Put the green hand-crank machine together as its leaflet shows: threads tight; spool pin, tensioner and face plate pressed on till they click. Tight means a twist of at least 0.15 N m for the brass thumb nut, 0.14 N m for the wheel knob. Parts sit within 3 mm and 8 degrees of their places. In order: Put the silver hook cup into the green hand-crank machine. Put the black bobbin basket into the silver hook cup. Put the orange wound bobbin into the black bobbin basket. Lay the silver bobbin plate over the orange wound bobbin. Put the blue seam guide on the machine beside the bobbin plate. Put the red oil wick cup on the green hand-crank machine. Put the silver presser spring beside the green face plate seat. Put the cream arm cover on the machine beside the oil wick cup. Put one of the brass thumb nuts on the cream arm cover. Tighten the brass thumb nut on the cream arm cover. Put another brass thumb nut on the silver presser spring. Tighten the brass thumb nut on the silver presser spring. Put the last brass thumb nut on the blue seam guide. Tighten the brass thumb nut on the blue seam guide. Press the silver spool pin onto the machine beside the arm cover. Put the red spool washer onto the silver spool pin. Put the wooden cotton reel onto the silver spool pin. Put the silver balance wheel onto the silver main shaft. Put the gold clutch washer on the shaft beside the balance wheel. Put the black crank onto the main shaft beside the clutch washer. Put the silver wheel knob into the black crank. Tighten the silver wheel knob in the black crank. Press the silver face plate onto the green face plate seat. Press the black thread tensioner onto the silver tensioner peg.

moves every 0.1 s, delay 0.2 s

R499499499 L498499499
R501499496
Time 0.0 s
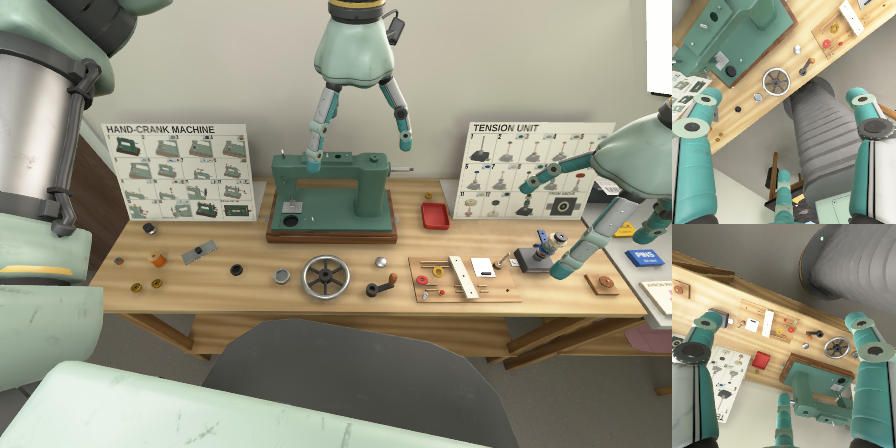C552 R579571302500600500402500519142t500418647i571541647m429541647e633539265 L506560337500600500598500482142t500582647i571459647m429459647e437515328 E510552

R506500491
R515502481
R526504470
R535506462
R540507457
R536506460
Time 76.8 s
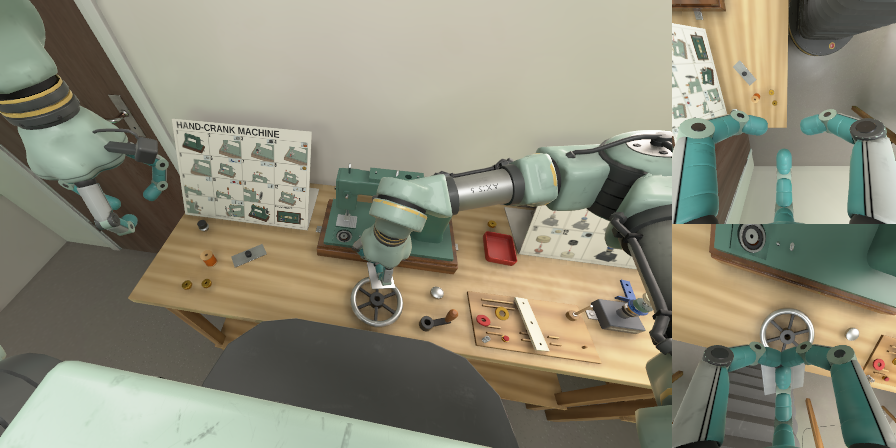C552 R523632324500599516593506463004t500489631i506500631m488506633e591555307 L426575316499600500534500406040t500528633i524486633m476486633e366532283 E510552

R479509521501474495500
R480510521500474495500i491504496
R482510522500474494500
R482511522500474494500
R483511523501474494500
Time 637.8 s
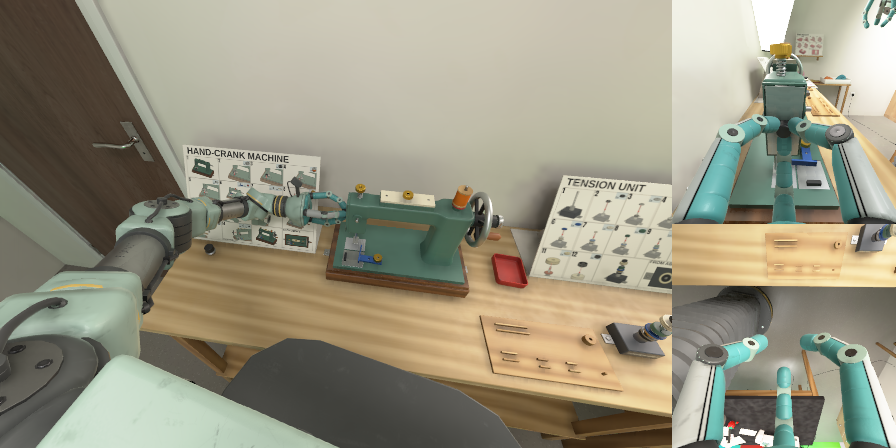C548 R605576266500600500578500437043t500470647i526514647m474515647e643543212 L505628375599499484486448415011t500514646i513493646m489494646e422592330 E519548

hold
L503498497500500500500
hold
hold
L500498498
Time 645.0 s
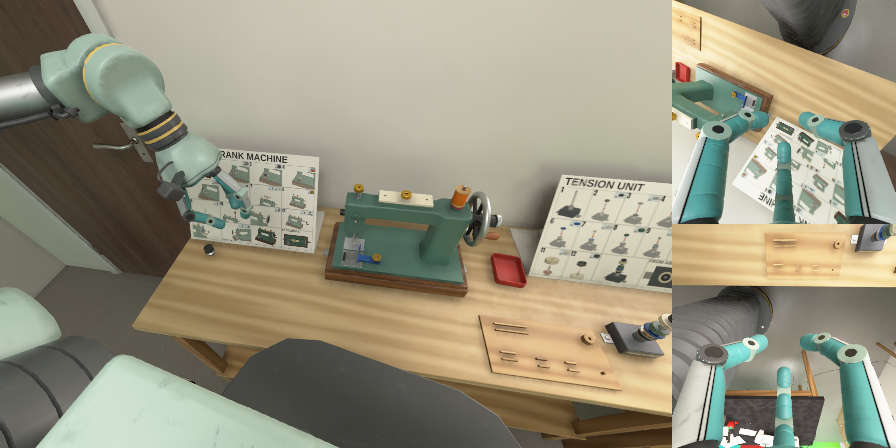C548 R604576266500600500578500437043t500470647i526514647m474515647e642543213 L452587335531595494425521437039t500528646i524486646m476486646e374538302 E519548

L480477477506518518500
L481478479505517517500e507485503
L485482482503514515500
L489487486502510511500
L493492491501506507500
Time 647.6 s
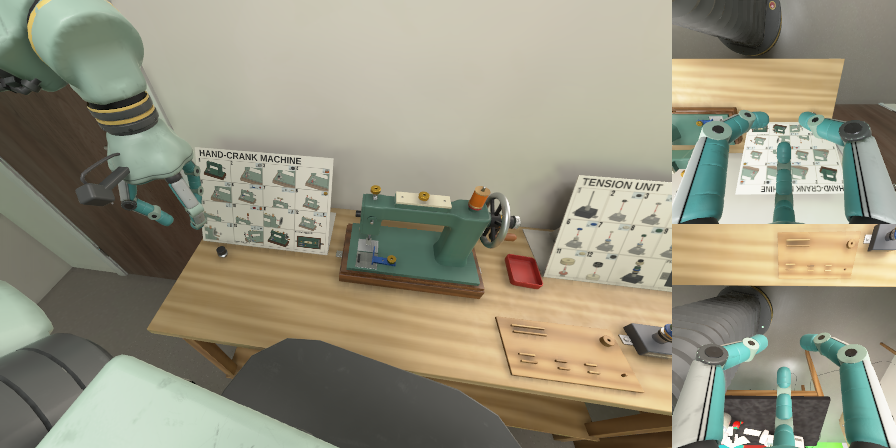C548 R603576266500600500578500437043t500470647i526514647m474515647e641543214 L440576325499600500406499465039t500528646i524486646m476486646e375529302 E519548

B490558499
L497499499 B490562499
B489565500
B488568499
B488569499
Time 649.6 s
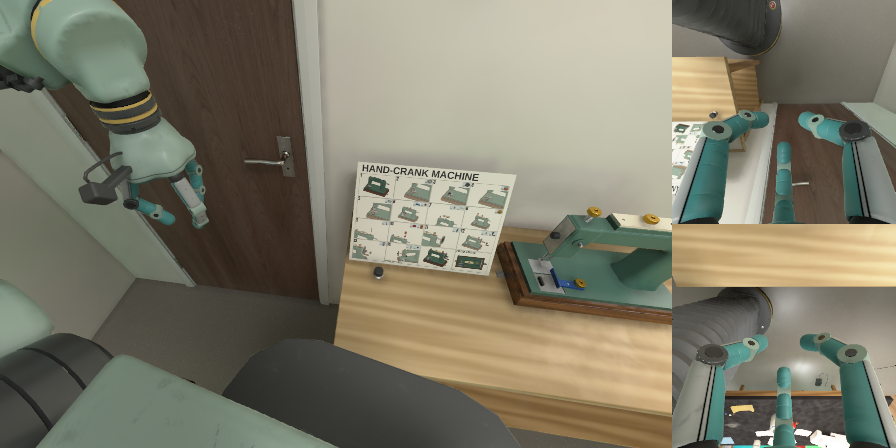C548 R604576266500600500578500437043t500470647i526514647m474515647e643543213 L441576325500600500406500465039t500528646i524486646m476486646e377528302 E519548

hold
hold
hold
hold
hold
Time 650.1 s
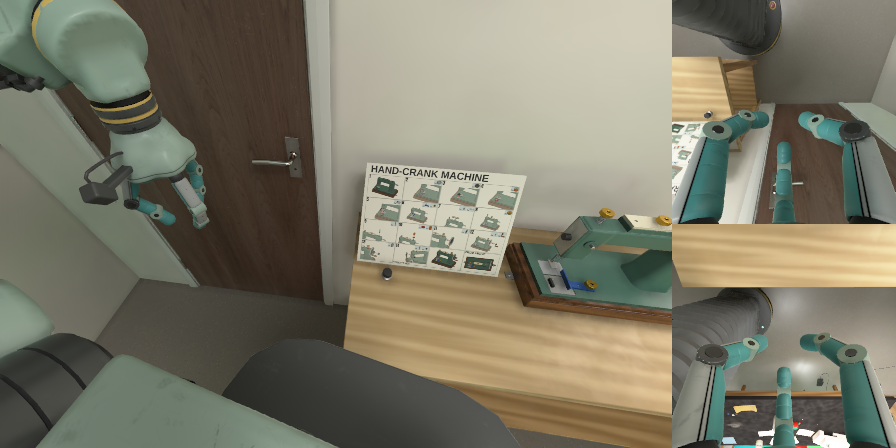C548 R604576266500600500578500437043t500470647i526514647m474515647e642543212 L441576325499600500406499465039t500528646i524486646m476486646e377528302 E519548

hold
E494499
E473496
E442490
E407484
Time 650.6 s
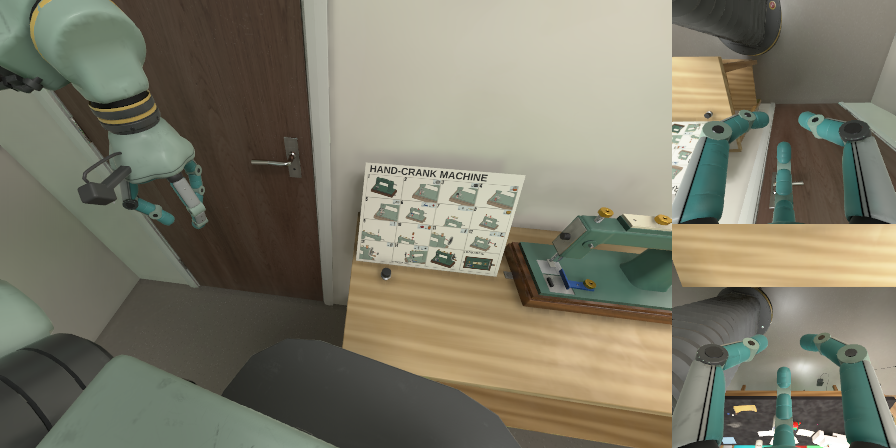C548 R604576266500600500578500437043t500470647i526514647m474515647e642543213 L441576325499600500407499464039t500528646i524486646m476486646e376529301 E519548

E379479
E361477
E358476
E370478
E395482
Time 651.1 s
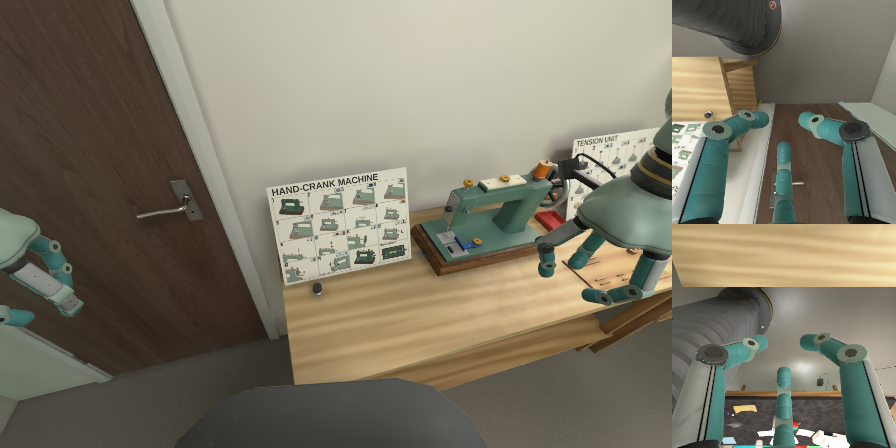C544 R576578309500600500598500479043t500470647i526514647m474515647e634545279 L404578288499600499433499426039t500528646i524486646m476486646e357530238 E492543

E431488
hold
hold
hold
hold
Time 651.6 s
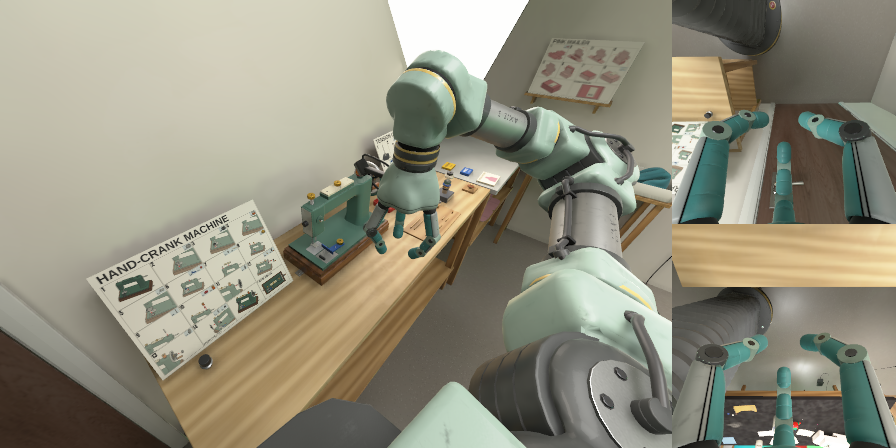C539 R526580336500600500595500531043t500470647i526514647m474515647e591547339 L387579232500600499478499402039t500528646i524486646m476486646e371532165 E462538

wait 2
R495503498500499500500t500502500i498500500m501499500
R487509497500498500500
R472519495500496500500
R459528494500494500500
R448535492500493500500
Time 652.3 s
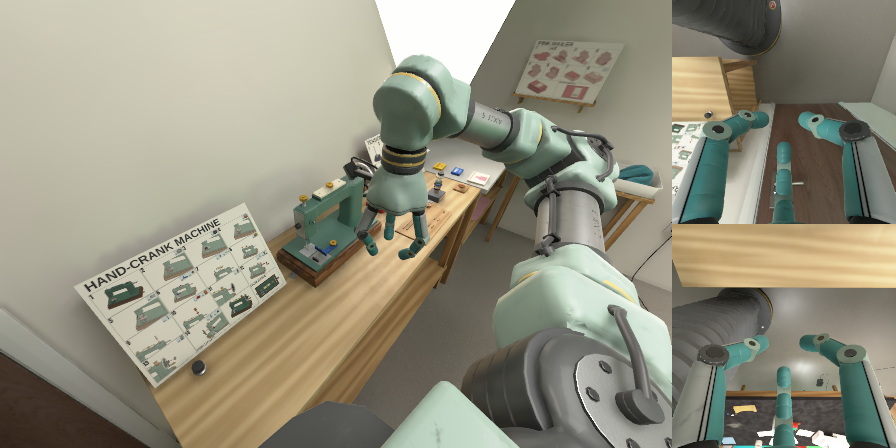C538 R523581337500600500594500533041t500472647i525514647m475514647e588547341 L387579230500600499480499402039t500528646i524486646m476486646e372532163 E461538

R442539491500492500500
R439541491500492501500
R438541491500491501500
R438541491500491501500
R438541491501491501500
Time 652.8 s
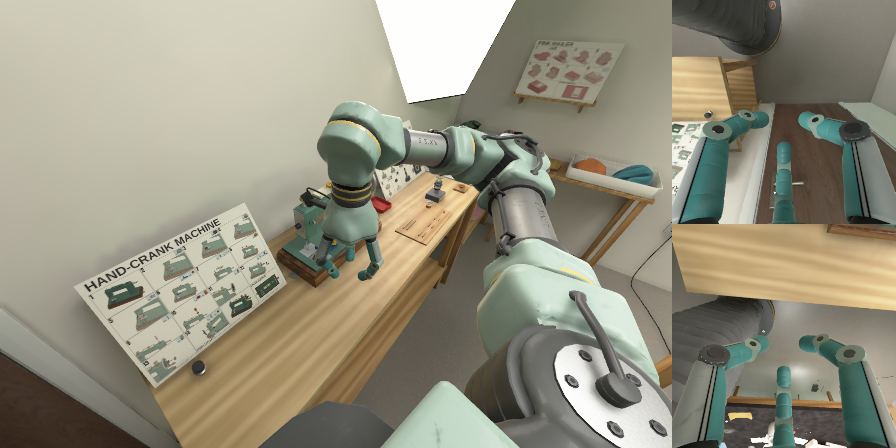C538 R504594335501600499591499541040t500472647i524514647m475514647e570552351 L387580230500600499480499402039t500528646i524486646m476486646e373532163 E461538

R438541491501491501500
R438541492501491501500
R437541492500491501500
R437540492500491501500
R438540492500491501500
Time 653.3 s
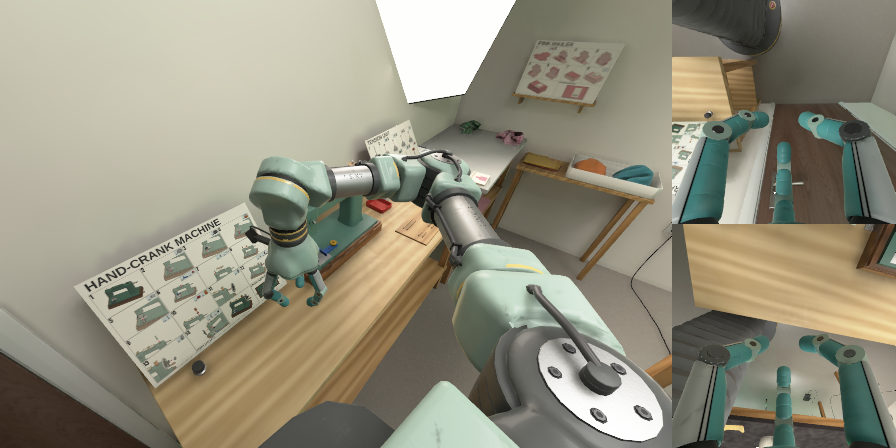C538 R479610332501600500585499552040t500472647i524514647m475514647e544561356 L387580230500600499480499402039t500528646i524486646m476486646e373532163 E461538

R438540492501491501500
R439541492501491501500
R439541492501491501500e441527480
R440542492500491501500
R440543493500491501500
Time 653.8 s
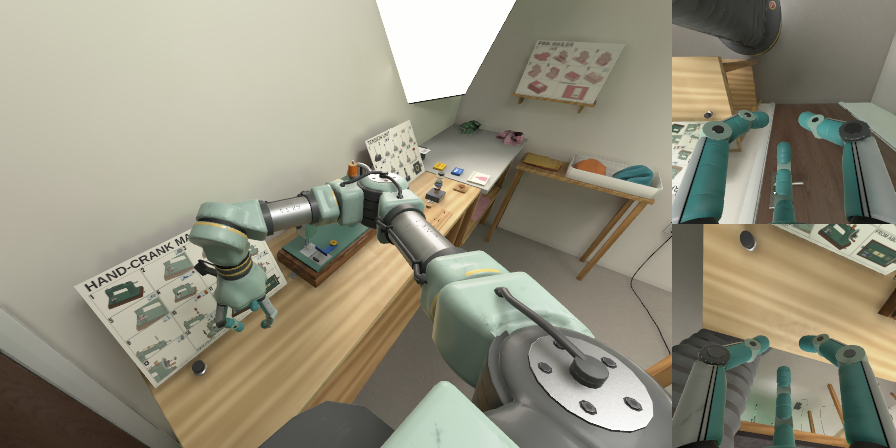C538 R454627330501600500578500562040t500472647i524514647m475514647e520569353 L388580230500600499480499402039t500528646i524486646m476486646e373532163 E461538

R441544493500491501500
R443545493501492501500
R447545493501492501500
R453544494501493501500
R465538496501494501500
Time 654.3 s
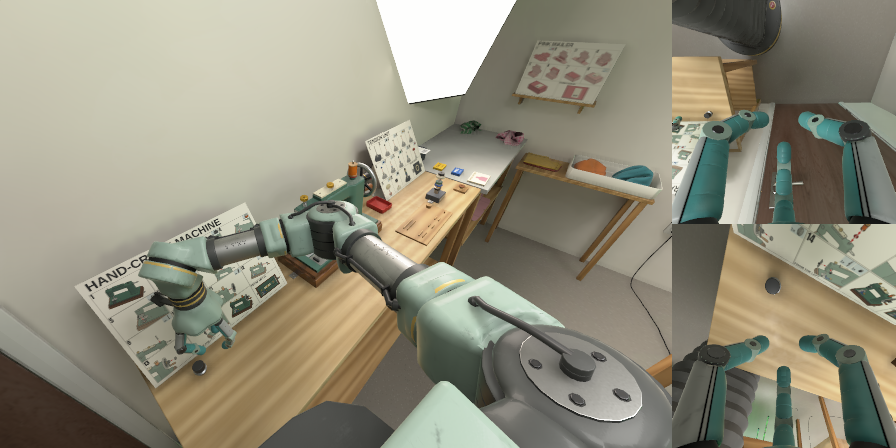C538 R431644327501600500571500571040t500472647i524514647m475514647e499579343 L388580230500600499480499402039t500528646i524486646m476486646e373532163 E461538

R478531498
R489520499
R496512500
R500505500500500501500
hold
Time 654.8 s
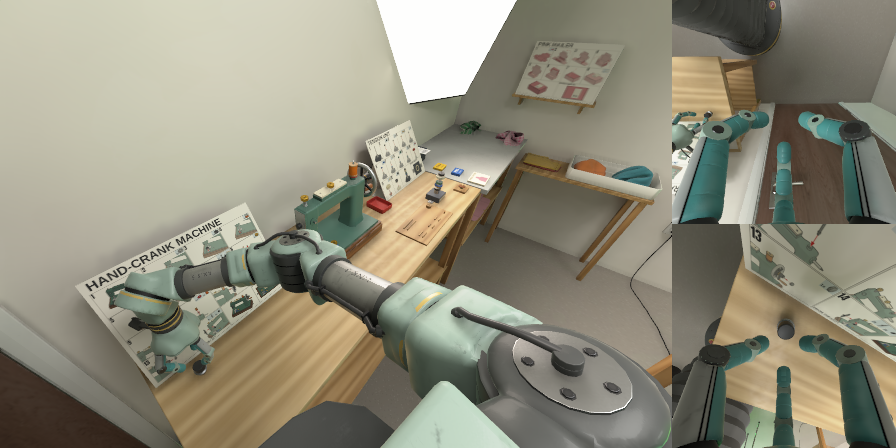C538 R417659326501600500565499576040t500472647i524514647m475514647e486587333 L388580230500600499480499402039t500528646i524486646m476486646e373532163 E461538

hold
hold
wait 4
R502498500
R502498501
hold
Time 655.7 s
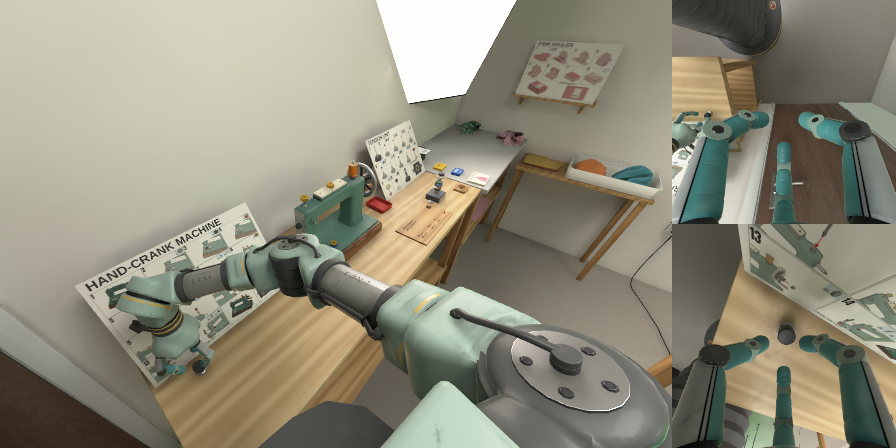C538 R416660326500600500565500576040t500472647i524514647m475514647e485588332 L388580230500600499480499402039t500528646i524486646m476486646e373532163 E461538

hold
R502498500
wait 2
R502502500
R501506501
R501514501
R500520502
R500524501
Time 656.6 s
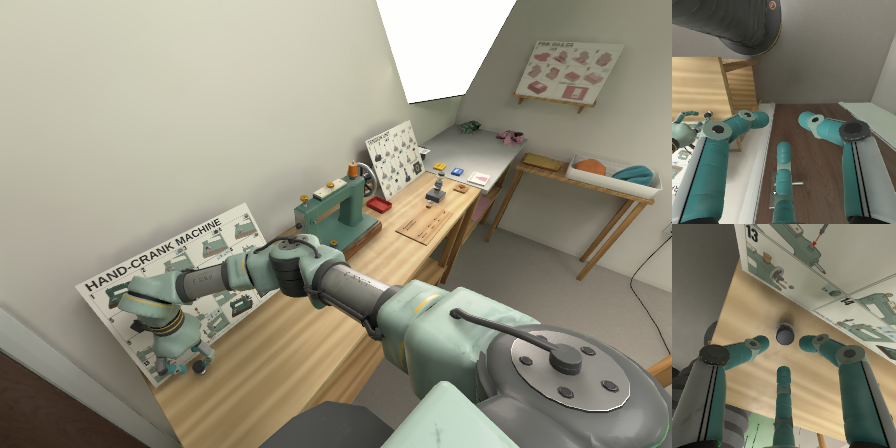C538 R416661326500600500565500576040t500472647i524514647m475514647e486588332 L388580230500600499480499402039t500528646i524486646m476486646e373532163 E461538

R500523501
R501519501
R501512501500500501500
R501507500
hold
